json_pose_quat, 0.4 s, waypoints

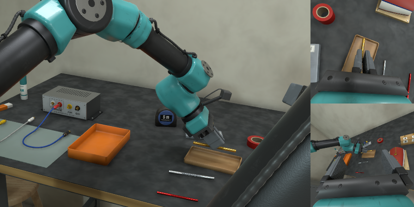R 541 -290 1104, 82 55 -18, 46 -81 -37, 94. L 756 -58 866, 23 -64 -73, -95 -31 -3, 7. Camera -166 -311 1343, 83 41 -37, 46 -89 7
{"right": {"position": [0.541, -0.290, 1.104], "rotation": [0.301, -0.763, -0.078, -0.566], "gripper": 0.094}, "left": {"position": [0.756, -0.058, 0.866], "rotation": [0.203, 0.750, -0.551, 0.305], "gripper": 0.007}}

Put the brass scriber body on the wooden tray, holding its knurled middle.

{"left": {"position": [0.756, -0.058, 0.862], "rotation": [0.212, 0.760, -0.536, 0.301], "gripper": 0.000}}
